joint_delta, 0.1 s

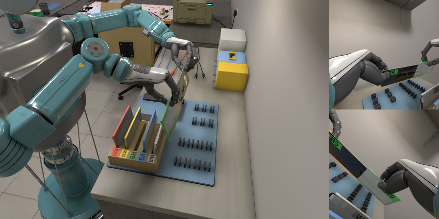R joints 100 30 -72 106 38 -81 64, 611 -74 202, 44 5 -90, 89 14 44, 1, tips 18 40 122, 22 57 124, 5 56 123. L joints 98 58 -85 109 51 -20 84, 605 128 192, 30 -76 -58, -89 -1 -45, 0, tips 17 -43 121, 22 -56 123, 5 -54 120. Torso joints 270. Base. Camera 751 -537 586, -24 72 -65, 95 31 0

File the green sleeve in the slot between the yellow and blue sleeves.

R500500500500500500500499t502517493i499491496m500492496 L491490511500484491513500t502484492i499509496m500507497 B500500500
